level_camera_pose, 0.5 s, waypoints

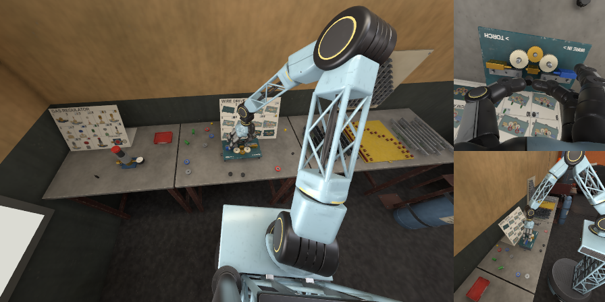R 107 796 616, 0 100 1, -98 0 -18, 10, tips 0 -18 159, 30 94 176, 0 15 161, -30 94 176. Base. Camera 1771, 0 83 56, 100 0 0
R527699404500600501402500482010t500500500i500500500m500500500r500500500 B500500500

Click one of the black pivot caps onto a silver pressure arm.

R501703404500600501401500486000t500511493i500501500m500483490r500501500
